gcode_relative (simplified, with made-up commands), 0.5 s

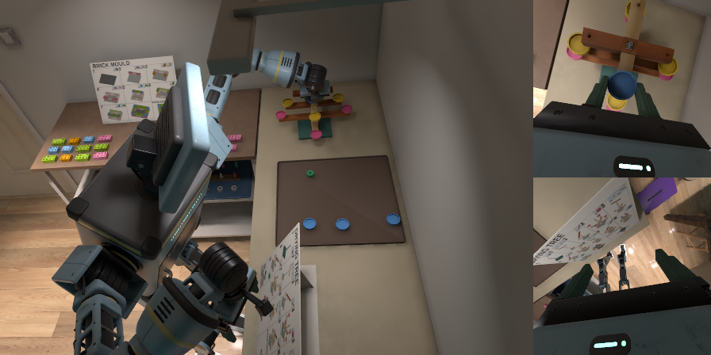R 431 -198 403, 0 0 -100, 0 -100 0, 110. L 262 760 231, -23 47 -86, 91 40 -2, 47. Base. Camera 727 -471 1274, -35 56 -75, 91 39 -12

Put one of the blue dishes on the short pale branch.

T2 G91 G1 X-0.1 Y0.3 Z-0.5 A0.0 B0.0 C0.0 S61.8
